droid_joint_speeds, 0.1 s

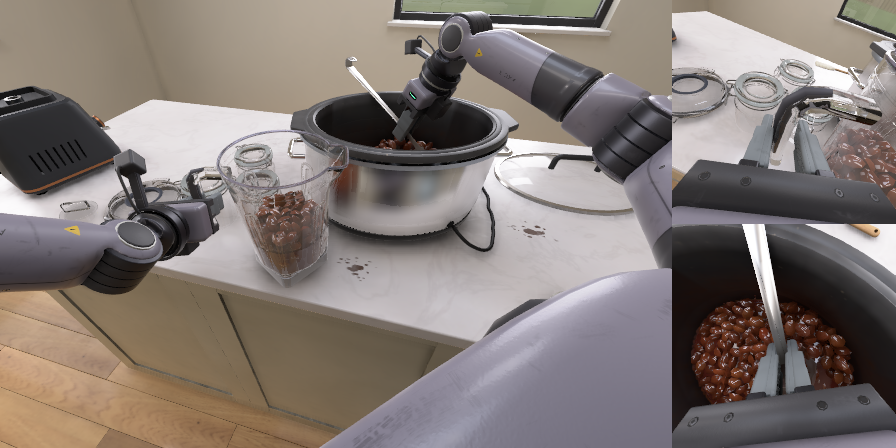R joints 87 59 -73 66 -96 77 -3, 588 -471 160, 42 7 -90, 16 -99 0, 11. L joints 114 1 -137 93 9 -37 -42, 588 -50 130, 79 -48 -38, -48 -87 8, 29. Torso joints 424. Camera 129 -41 441, 65 -37 -67, -50 -87 0

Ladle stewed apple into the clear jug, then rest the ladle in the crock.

[-0.01, -0.18, 0.04, -0.28, -0.02, -0.17, -0.08, 1.00, -0.01, -0.01, 0.00, -0.02, 0.01, 0.01, 0.00, 1.00, 0.000]
